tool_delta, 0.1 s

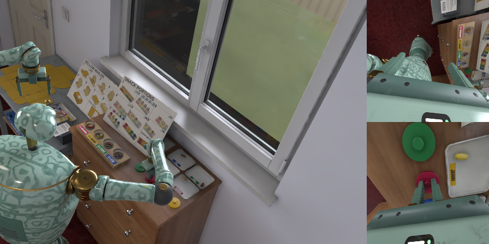R 60 1431 1202, -1 100 0, 73 1 69, 18. L -516 1073 1322, 0 100 0, 95 0 32, 110. Base. Camera 2404, 10 65 75, 99 -16 0

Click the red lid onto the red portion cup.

R500500498500500500492 L500500500
